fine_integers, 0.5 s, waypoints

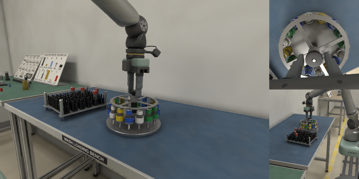R 490 -18 128, 0 0 -100, -44 -90 0, 45. Camera 63 -293 243, 82 53 -21, 55 -84 3
49020,-1814,12777,-30591,7127,-24,4535

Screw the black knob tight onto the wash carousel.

49030,-1811,12807,-29928,-9508,-18,4535
